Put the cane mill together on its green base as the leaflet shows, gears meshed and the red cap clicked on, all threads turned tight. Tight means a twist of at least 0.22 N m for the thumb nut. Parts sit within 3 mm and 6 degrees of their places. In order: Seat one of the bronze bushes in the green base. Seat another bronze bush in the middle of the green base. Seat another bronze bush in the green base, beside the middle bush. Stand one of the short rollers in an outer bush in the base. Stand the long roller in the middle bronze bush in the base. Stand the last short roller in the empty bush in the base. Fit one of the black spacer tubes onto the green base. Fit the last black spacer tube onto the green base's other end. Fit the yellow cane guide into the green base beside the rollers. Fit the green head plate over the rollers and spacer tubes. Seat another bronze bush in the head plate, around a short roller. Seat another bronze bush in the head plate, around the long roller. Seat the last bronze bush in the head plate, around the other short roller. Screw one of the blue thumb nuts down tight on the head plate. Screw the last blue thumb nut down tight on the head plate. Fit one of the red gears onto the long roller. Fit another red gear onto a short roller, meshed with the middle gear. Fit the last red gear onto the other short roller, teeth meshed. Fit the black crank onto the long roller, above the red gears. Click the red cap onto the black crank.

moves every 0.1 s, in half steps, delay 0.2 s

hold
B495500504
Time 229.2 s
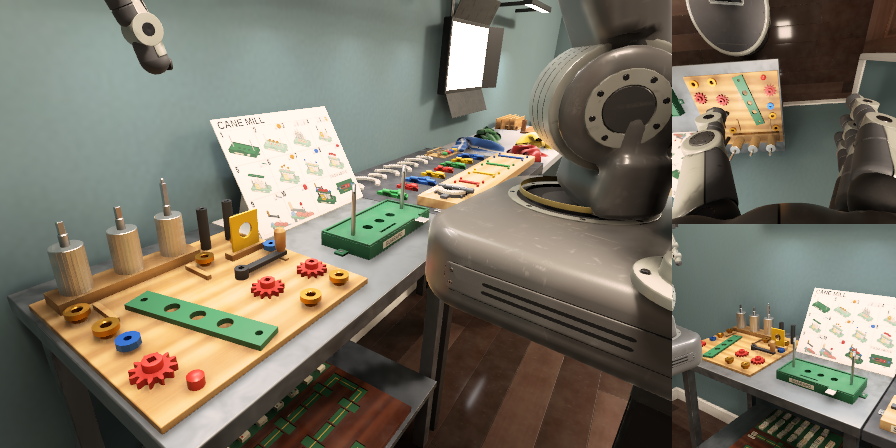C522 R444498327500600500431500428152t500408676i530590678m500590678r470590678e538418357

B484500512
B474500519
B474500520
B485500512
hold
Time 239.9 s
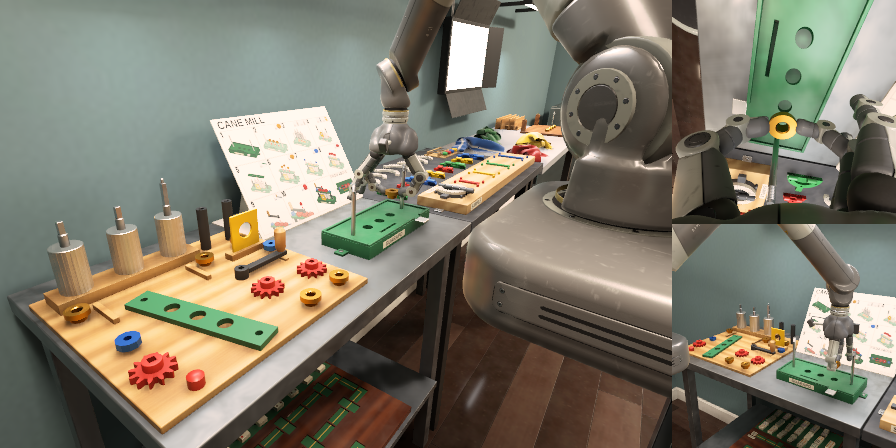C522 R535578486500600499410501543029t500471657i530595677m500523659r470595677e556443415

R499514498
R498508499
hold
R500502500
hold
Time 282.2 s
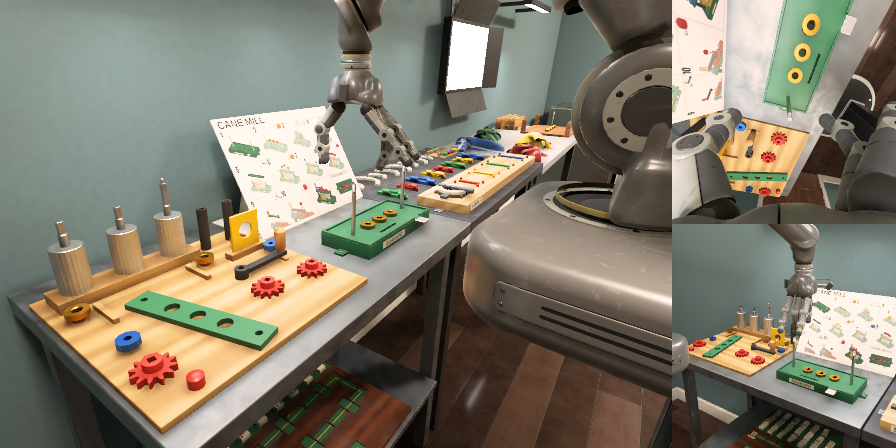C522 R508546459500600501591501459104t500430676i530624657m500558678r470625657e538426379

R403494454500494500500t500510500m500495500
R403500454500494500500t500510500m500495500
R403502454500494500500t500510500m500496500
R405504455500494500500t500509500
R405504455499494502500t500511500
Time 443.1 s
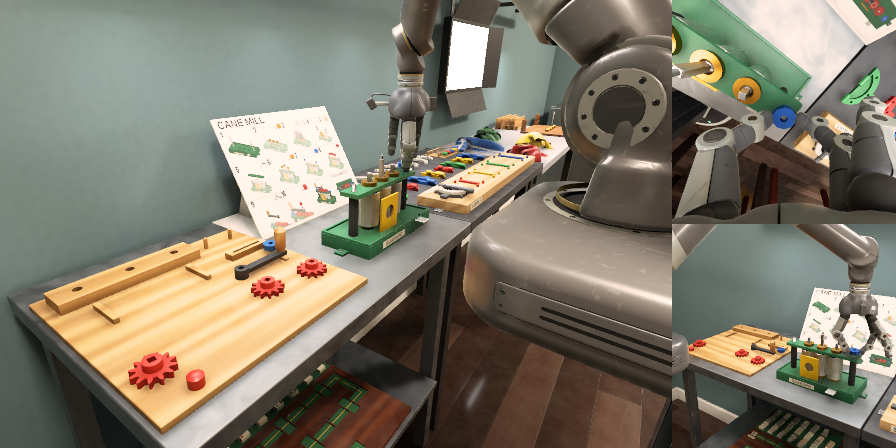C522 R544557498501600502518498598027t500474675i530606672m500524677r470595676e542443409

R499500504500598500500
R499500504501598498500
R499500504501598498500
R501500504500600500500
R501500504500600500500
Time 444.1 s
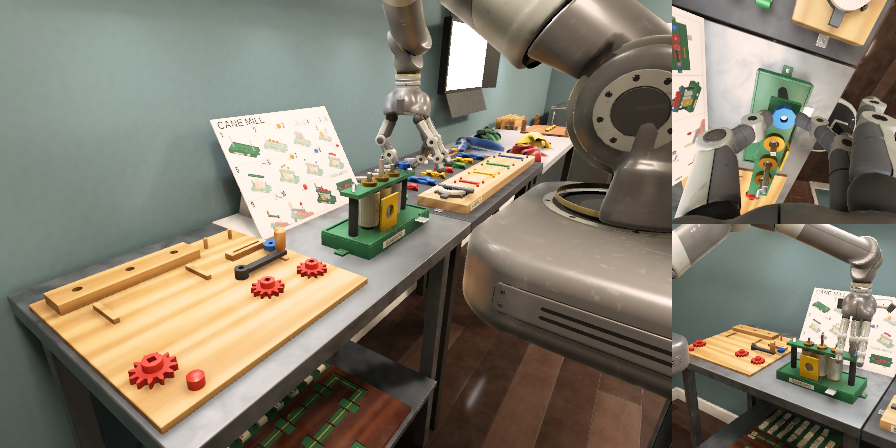C522 R544557498502600498587497451027t500474675i530606672m500524677r470595676e522457408

R505498504500596500500
R505498504501578498500
R505498504501556498500
R506498502500530500500
R506498502500510500500
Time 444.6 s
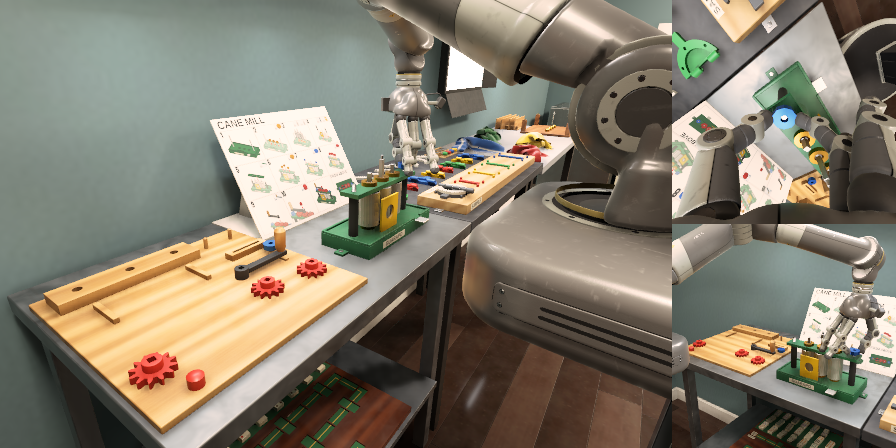C522 R543557498500600497521497402027t500474675i530606672m500524678r470595676e514467409

hold
hold
R504500499500496500500t500514496i500502499m500478492
R504502499500492500500t500505499i500501500m500492498
R504500499500474500500t500499500m500501500
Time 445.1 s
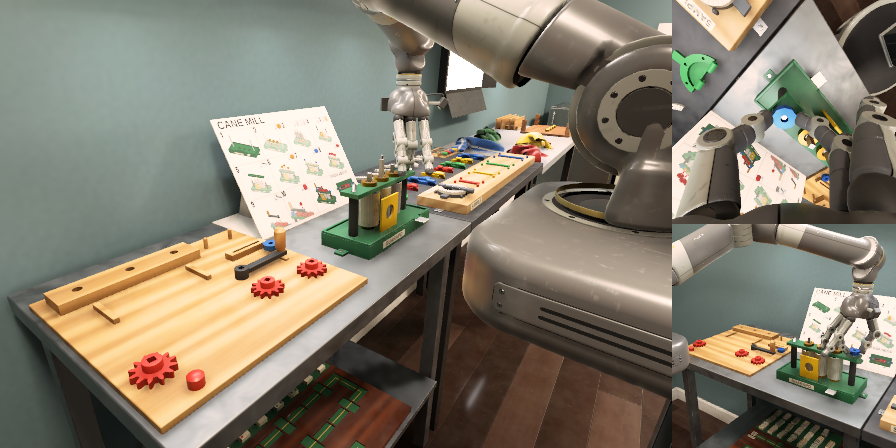C522 R543557499500600497512497401027t500474675i530606672m500524678r470595676e513468409

R504502499500452500500t500498500m500502500
R504502499500426500500t500497500m500502500
R501500498500404500500
R498500499500394500500
R498500499500394500500
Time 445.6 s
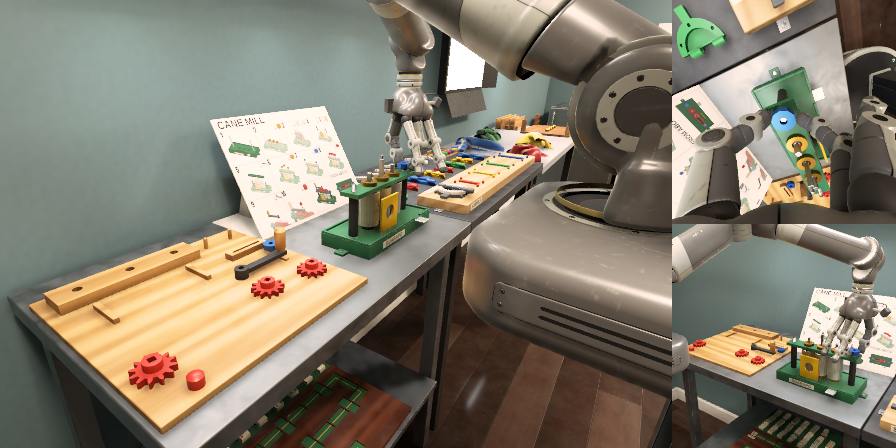C522 R544557499501600498555498416033t500471676i530606672m500527678r470595676e516464409

R498498499500396500500
R499498498500396500500i500507495m500501500r500511494
R499498498500394500500i500512492r500519489e532470498
R502500501500394500500t500499500i500510493m500501500r500520488
R502500501500396500500i500513490r500517488
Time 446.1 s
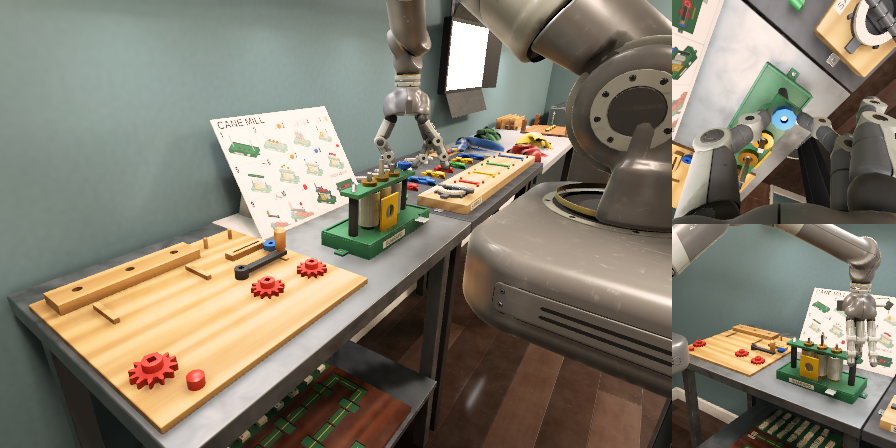C522 R544557498503600500600497503034t500470676i530607671m500528678r470600673e525453408

R502500499500396500500i500508493r500511492
R501498498500396500500i500506495r500508494
R500498500500396500500i500505496r500505496
R500500500500396500500
R502500501498396499500i500504496
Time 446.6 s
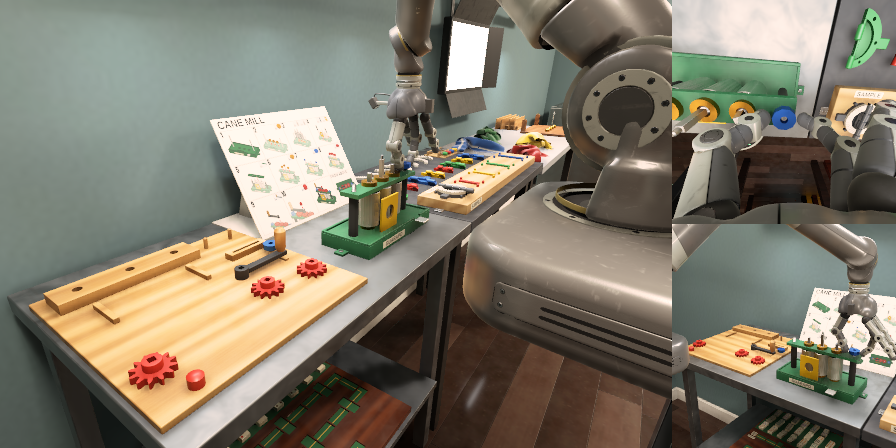C522 R544557498502600502549497587036t500469676i530620661m500529678r470624658e536445408

R500500500498394499500r500502498
R500500500499394502500i500503497
R500498500499396502500i500505496
R502498501500396500500
R500500500500396500500i500503497
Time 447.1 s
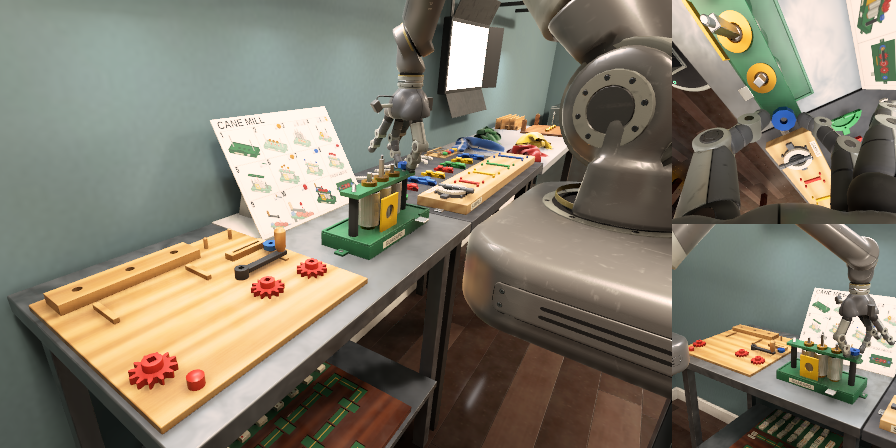C522 R544557498499600502461498592036t500469676i530621660m500529678r470623659e548441410

R500500500500396500500
R502500501500394500500
R500500500500398500500e524502511
R500500500500418500500
R500500500500442500500
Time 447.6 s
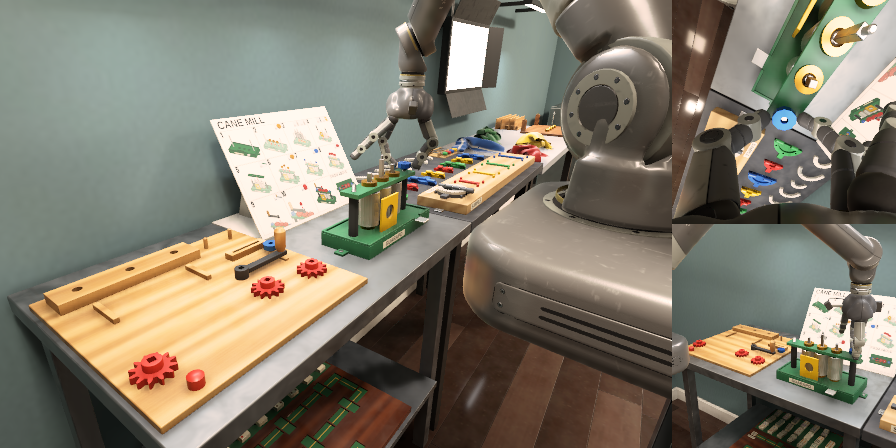C522 R544557498498600501400498505036t500469676i530625657m500529678r470623659e558440412

R500500500498470499500
hold
hold
hold
R500498500500502500500t500504500m500496500r500502498
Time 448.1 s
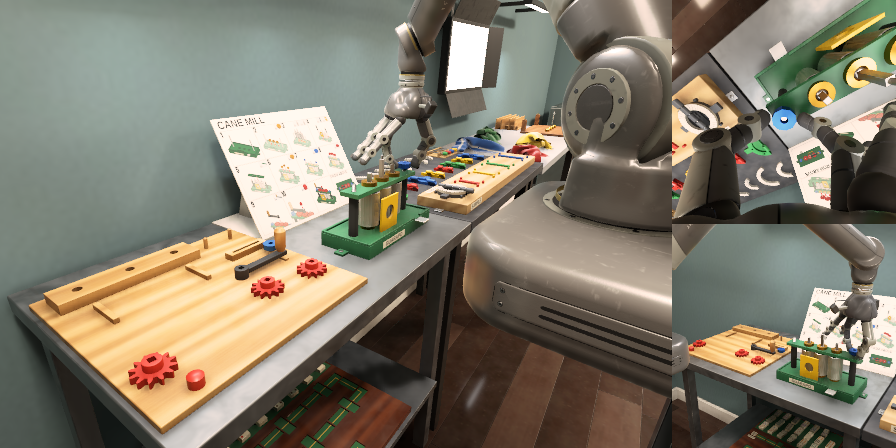C522 R544557498498600499405498469036t500469676i530625657m500529678r470623659e561441414

R500498500500506500500t500505500m500495500
R500500500500510500500t500505500m500495500
R501500498500514500500t500505500m500499500
R500500500500528500500t500506498i500497502m500490497r500501499
R500500500502548501500t500513495i500493506m500479492r500498502
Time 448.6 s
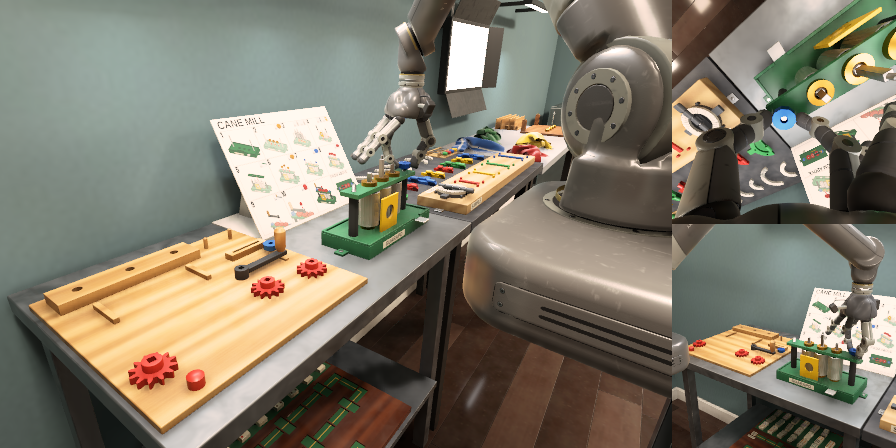C522 R544557498498600499403498474030t500473676i530625657m500526678r470622660e561440414

R500500500502574501500t500518493i500493506m500470487r500494505
R501498498500594500500i500492506m500471488r500492506
R500498500500602500500t500518493i500492506m500471488r500492506
R500498500500604500500i500492506r500494505
R500498500500606500500i500492505r500498502
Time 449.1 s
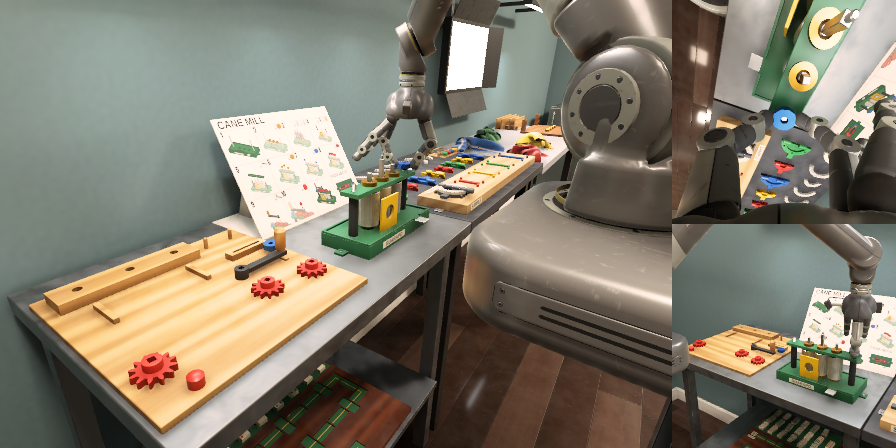C522 R544557498498600501408498538026t500474675i530616664m500524678r470613666e556440412

R500498500500604500500i500492505
R500498500500604500500i500492505r500499501
R500498500500604500500i500492505e455512491
R500498500501604498500i500492504
R500498500501604498500
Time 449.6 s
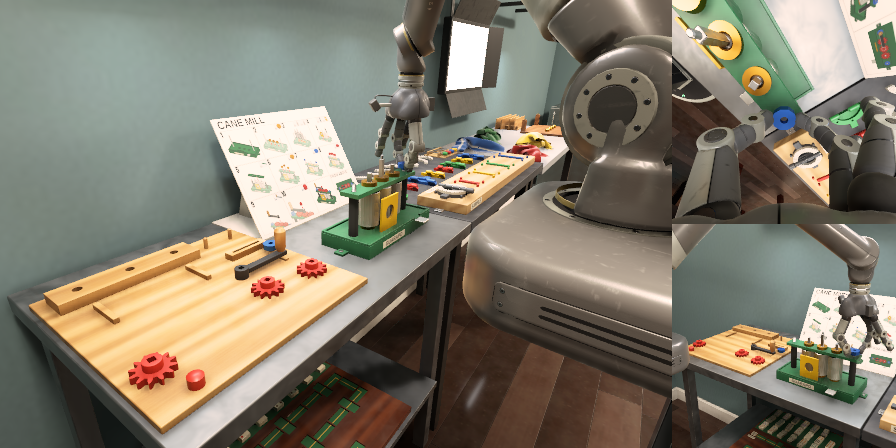C522 R544557498499600502483498599026t500474675i530604672m500524678r470608670e547441410

R500498500500604500500i500495502
R500498500500604500500
R500498500500604500500
R502498501500604500500
R502498501501604498500
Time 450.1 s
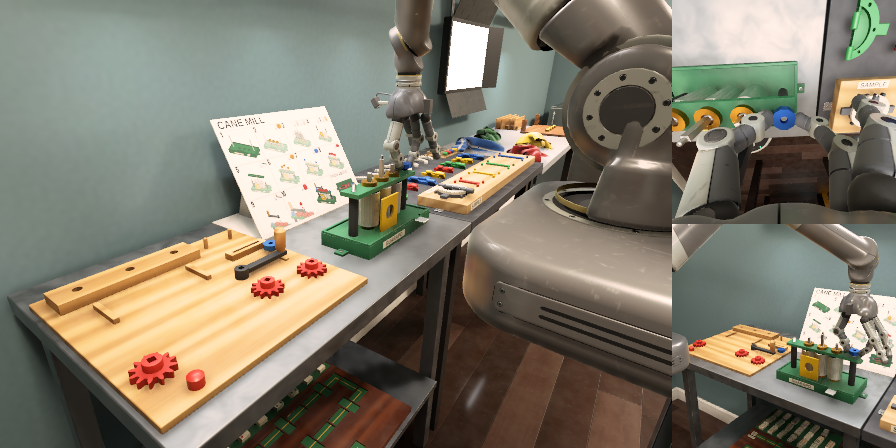C522 R544557498502600501574498567026t500474675i530596675m500524678r470608670e535446408

R500498500501604498500
R500498500500604500500
R502498501500604500500
R502498499500604500500
R501498498500604500500e463540500
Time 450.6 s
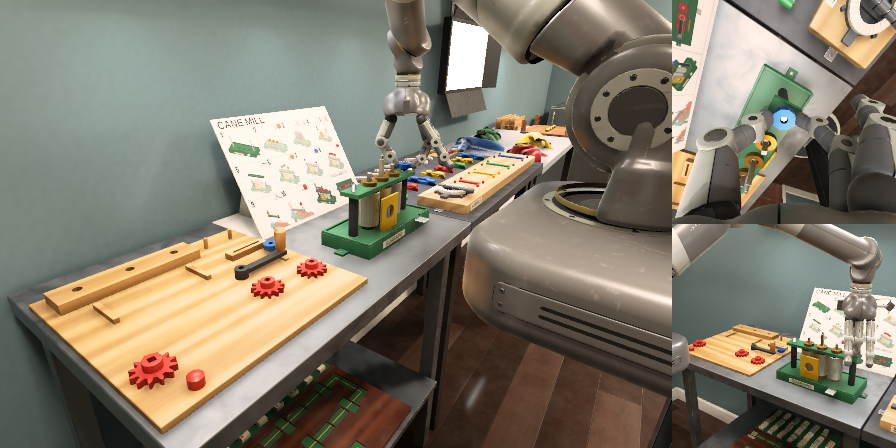C522 R544557498502600499596498472026t500474675i530596676m500524678r470608670e524454408

R502498501500604500500
R500498500501600498500
R501496498500582500500
R501496498500558500500
R500498500500530500500
